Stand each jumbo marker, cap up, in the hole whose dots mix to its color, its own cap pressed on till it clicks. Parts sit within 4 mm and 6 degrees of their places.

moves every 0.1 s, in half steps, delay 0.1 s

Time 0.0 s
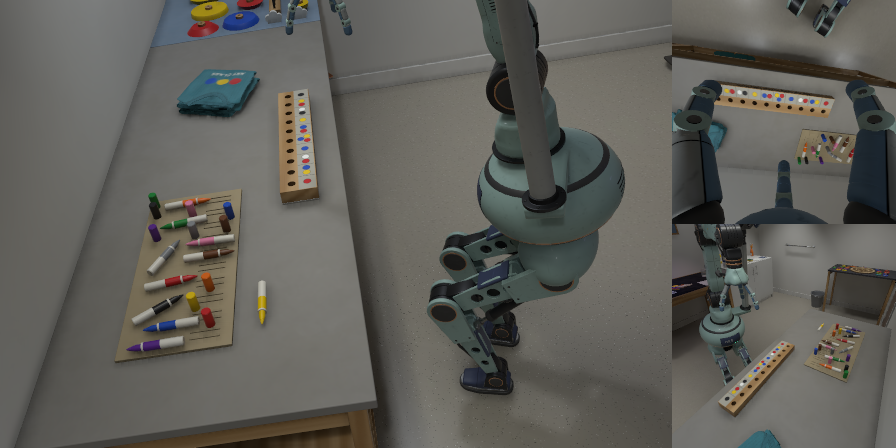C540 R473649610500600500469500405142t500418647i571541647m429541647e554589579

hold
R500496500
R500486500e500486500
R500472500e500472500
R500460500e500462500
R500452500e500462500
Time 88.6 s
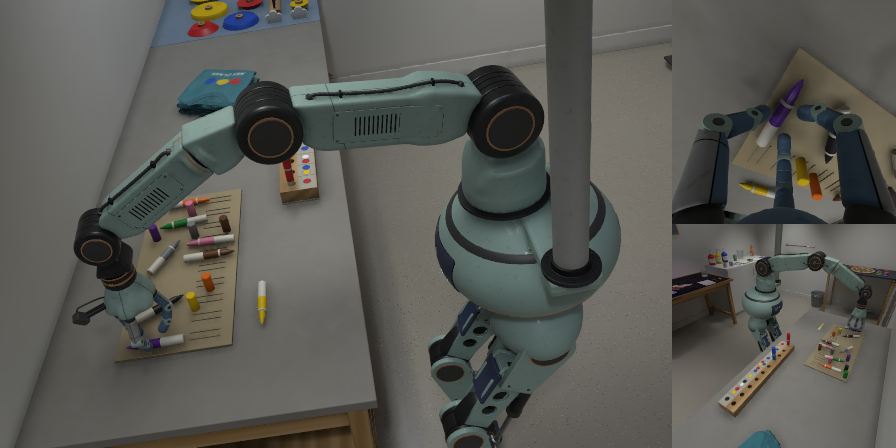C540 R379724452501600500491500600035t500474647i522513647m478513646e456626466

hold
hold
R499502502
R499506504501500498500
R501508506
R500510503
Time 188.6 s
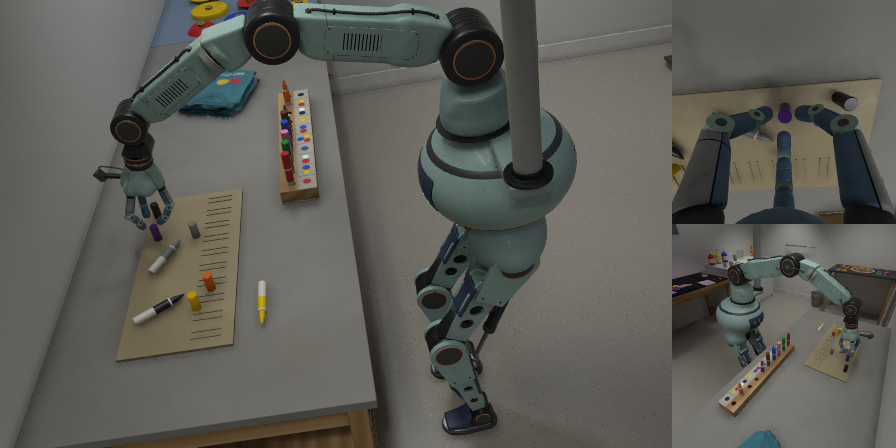C540 R364717532483598499551510586030t500477647i520511647m480511647e454620537

hold
R500512503
R502524501
R502530501
R500526500501500498500t500505500i495497500m505497500
R500518500
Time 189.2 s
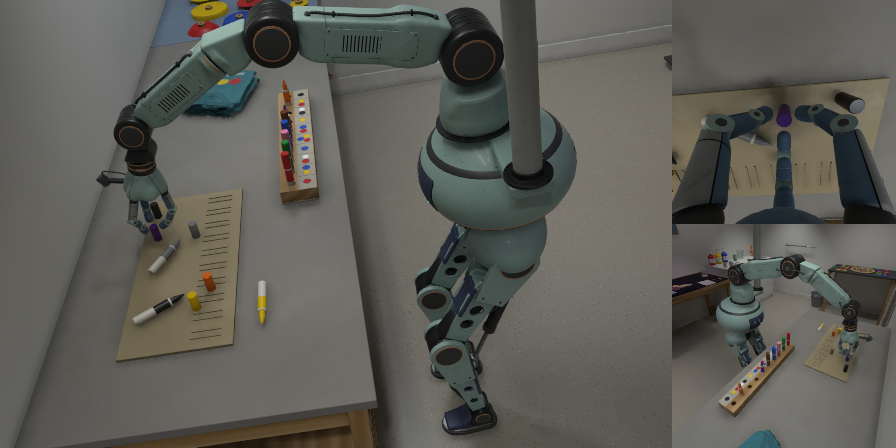C540 R364722532483598499551510586030t500477647i520511647m480511647e453624537

R500512500t500505500i495497500m505497500
Rt500505500i495497500m505497500
Rt500505500i495497500m505497500
Rt500501500i498499499m501499499
Rt500509495i486493492m513492492
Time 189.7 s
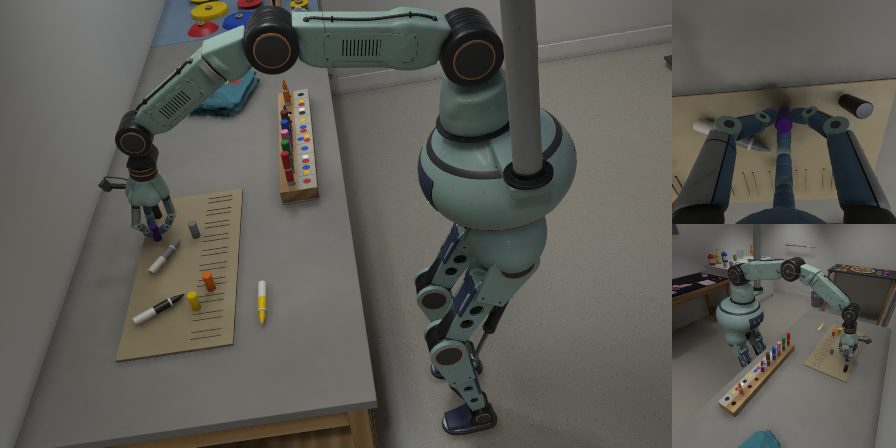C540 R364724532483599499551509586016t500484647i515508648m486508648e453625537

Rt500519489i475486482m524486482
Rt500526483i468482474m532482474
R500496500t500524485i470482476m531483476
R502482501
R505466506
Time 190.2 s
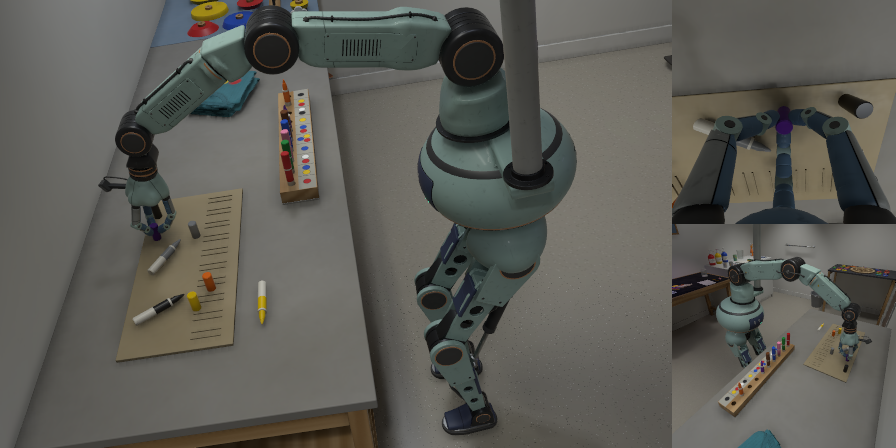C540 R364723532483599499551509586013t500486645i513507646m487507646e453623537

R520452524498500499500
R537442544
R557440568500502497500
R571444586499502494500
R578452597499502494500
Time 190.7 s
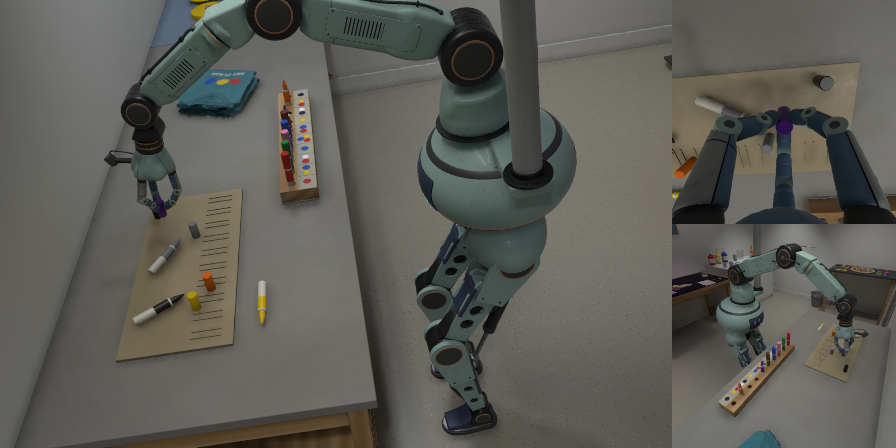C540 R373710544484599499551510585013t500486645i513507646m488507646e460602544

R580458601501502496500
R581464599501502496500
R581468599502502494500
R582470602502502494500i469483476
R582472602501502496500
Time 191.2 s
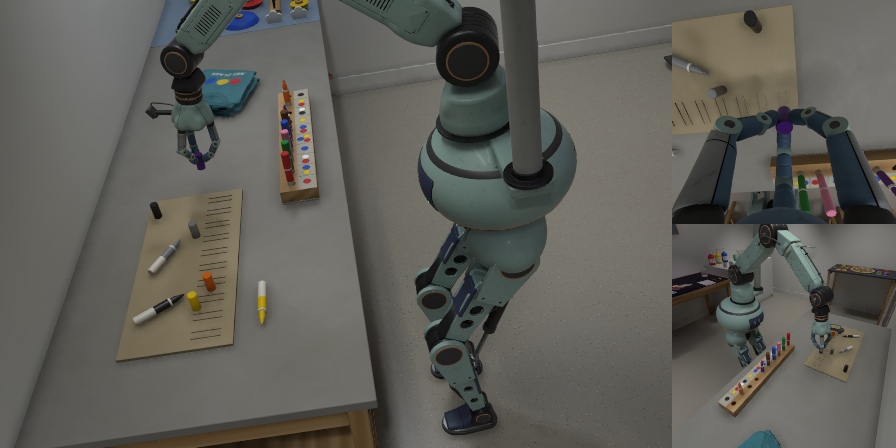C540 R396699570487599499553508584012t500486645i513507646m488507646e473584557

R580474601501502496500
R582476602501502496500
R582478602501504496500
R585478604
R582482602502502497500
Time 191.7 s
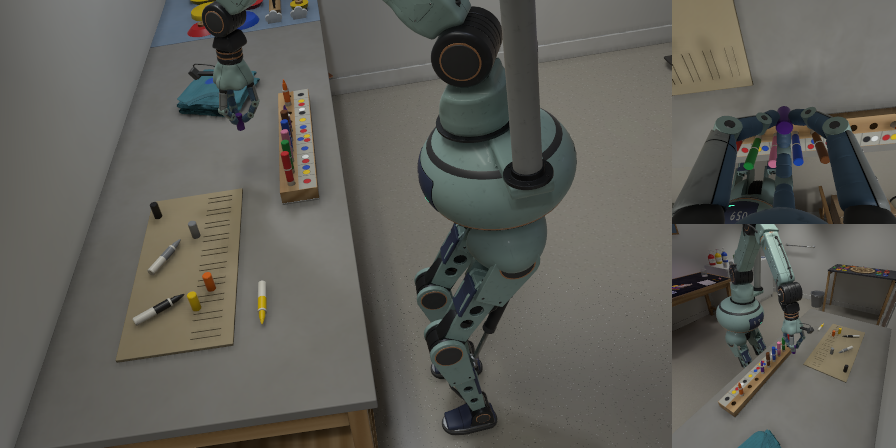C540 R419692598490599499555506583012t500486645i513507646m487507646e486574568

R581488599502502497500
R571496589502502497500
R559506572502502497500
R535518543
R513528517500502497500
